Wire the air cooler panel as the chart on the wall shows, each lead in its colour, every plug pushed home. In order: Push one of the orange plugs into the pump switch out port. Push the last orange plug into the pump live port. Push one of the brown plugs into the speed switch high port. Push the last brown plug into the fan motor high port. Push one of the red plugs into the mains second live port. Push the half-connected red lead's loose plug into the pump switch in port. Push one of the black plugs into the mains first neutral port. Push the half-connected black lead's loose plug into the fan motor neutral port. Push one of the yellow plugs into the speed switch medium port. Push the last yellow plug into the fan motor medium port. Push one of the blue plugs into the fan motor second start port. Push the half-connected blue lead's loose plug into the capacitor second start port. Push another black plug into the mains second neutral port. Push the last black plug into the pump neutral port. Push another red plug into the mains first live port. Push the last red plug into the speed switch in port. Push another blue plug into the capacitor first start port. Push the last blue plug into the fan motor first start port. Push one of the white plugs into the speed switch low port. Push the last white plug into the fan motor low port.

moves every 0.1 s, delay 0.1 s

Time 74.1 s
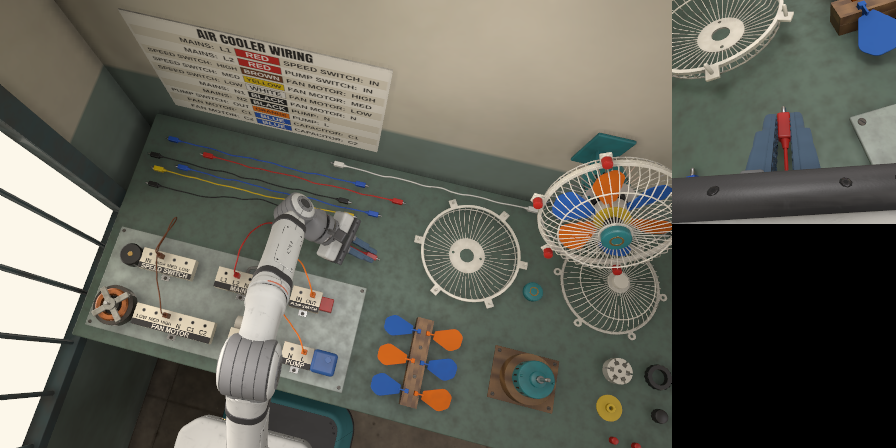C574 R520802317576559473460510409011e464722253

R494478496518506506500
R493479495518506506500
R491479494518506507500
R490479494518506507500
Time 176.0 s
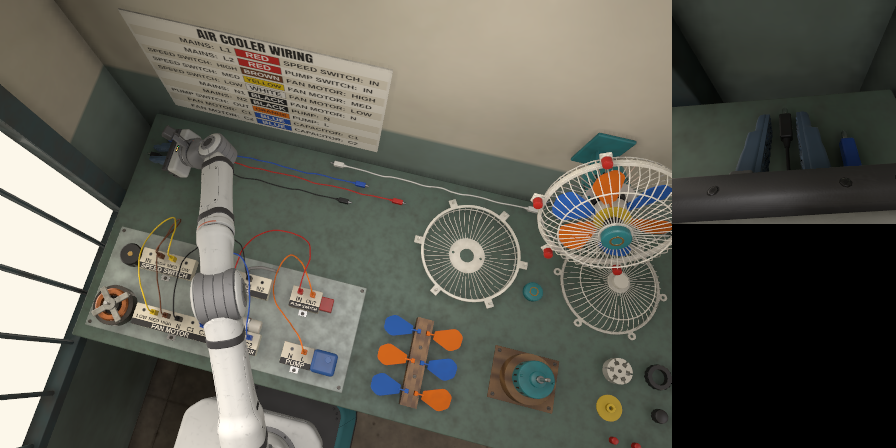C574 R380811384417553519523500597022e443749286

R500506500
hold
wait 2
R500501500500500500478
hold
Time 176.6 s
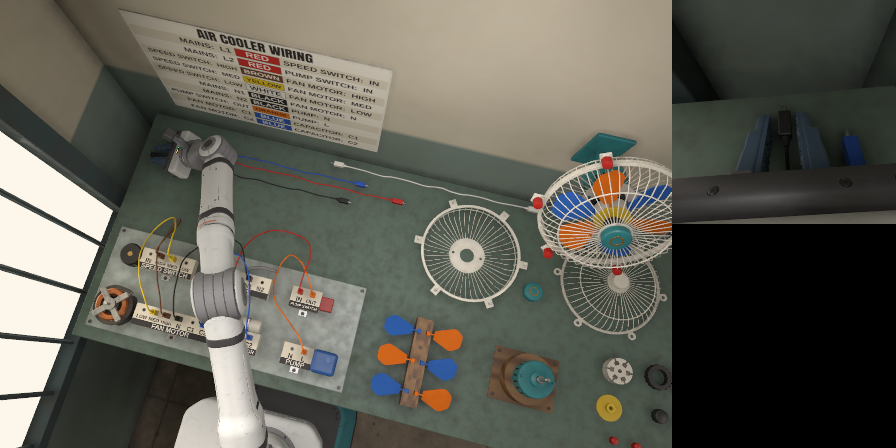C574 R380813384417553519523500597022e443751287

hold
R500501500500500499500
hold
hold
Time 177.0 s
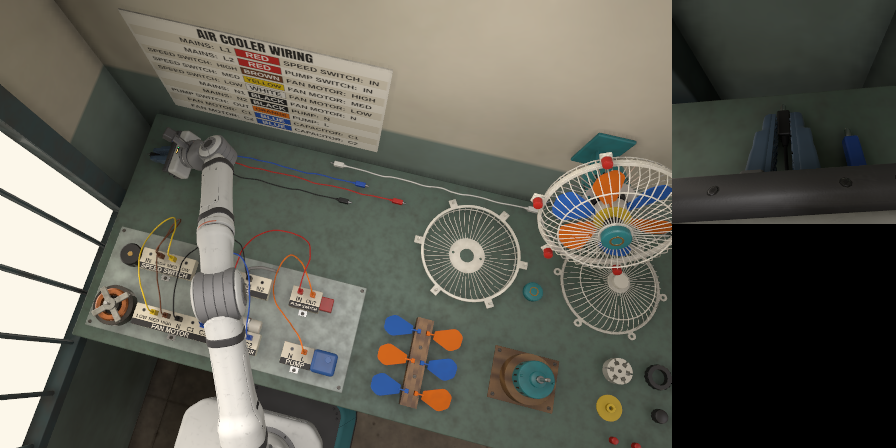C574 R380813384417553519523500597011e443751287

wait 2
R500486500501500499500
R500471500502499498500
R501460498507497494500
R503463496511496491500
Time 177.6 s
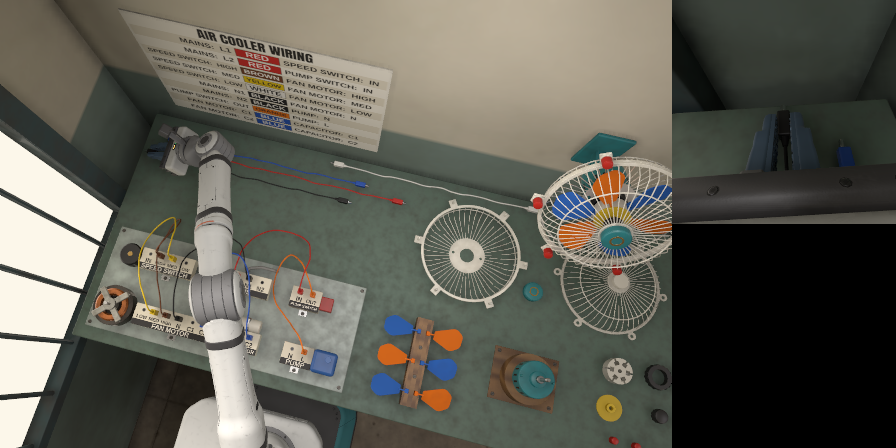C574 R380806384418554520522498598011e443748285

R506463493514495488500
R509463489514495487500
R511464485513495486500
R513466482512495486500
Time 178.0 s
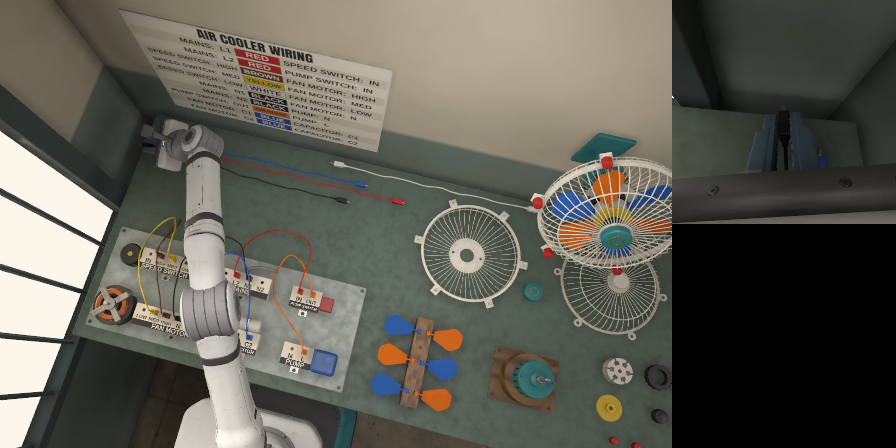C574 R383791381426562526513476596011e443737278

R517471477511494485500
R522476473510494484500
R525485468509494483500
R528493465508494483500
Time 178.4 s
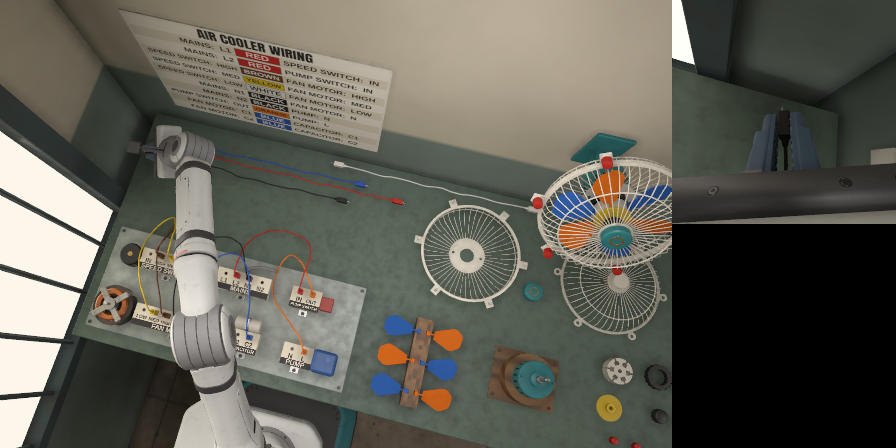C574 R390780371438572531499460591011e444723266

R528499463506494483500
R529500463506493483500
R529500464506493483500
R529500464506492483500
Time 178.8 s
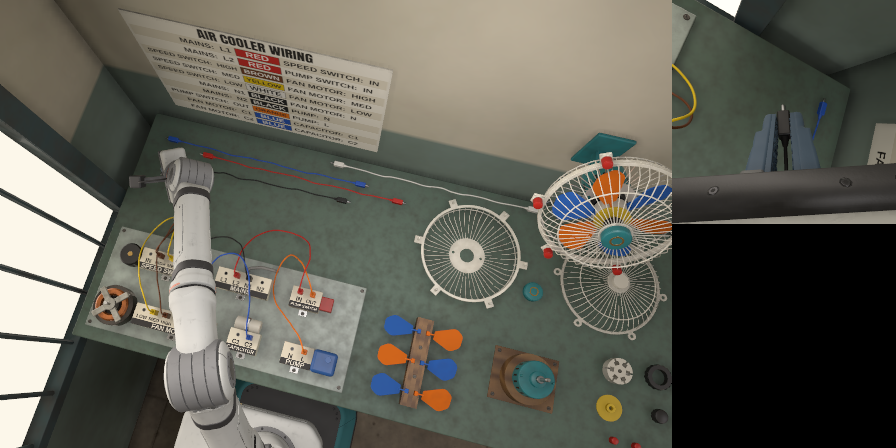C574 R402779357453581534480452586011e447711250

R528500464506492483500
R528501464505491483500
R528500465505491483500
R528500465505491484500
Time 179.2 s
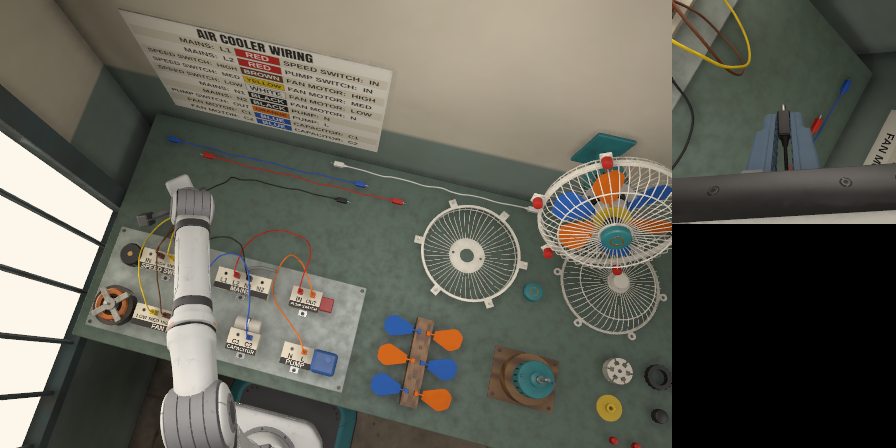C574 R414779342468587537459452578011e450703235

R527500465506490484500
R528500464506490484500
R528500465505490484500
R528500465505490484500
